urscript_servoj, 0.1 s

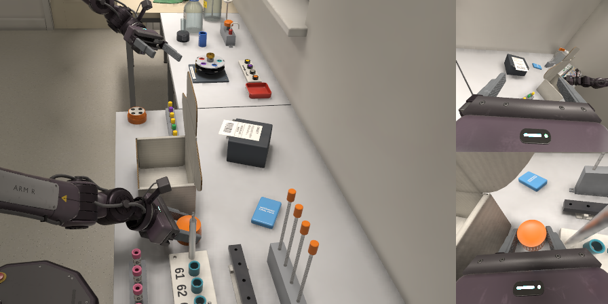R joints 12 33 -61 69 14 -10 -131, 522 -181 30, 75 22 -62, 28 -96 0, 57. L joints 9 61 -43 71 -8 52 -114, 510 325 214, 59 -78 -20, -67 -62 40, 110. Torso joints 945. Base. Camera 426 -865 776, 19 77 -60, 98 -19 7
servoj([0.2124, 0.5845, -1.0636, 1.1975, 0.2442, -0.1776, -2.2924]) # right
rq_move(123) # right
servoj([0.1539, 1.0614, -0.7528, 1.2337, -0.1333, 0.9041, -1.9982]) # left
rq_move(0) # left
set_torso([0.945])
set_base([0.000, 0.000, 0.0000])

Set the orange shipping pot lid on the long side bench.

servoj([0.1436, 0.6990, -1.0589, 1.3874, 0.2773, -0.2427, -2.2915]) # right
rq_move(146) # right
servoj([0.1498, 1.0636, -0.7504, 1.2379, -0.1310, 0.9030, -1.9974]) # left
set_base([0.000, 0.000, -0.0001])
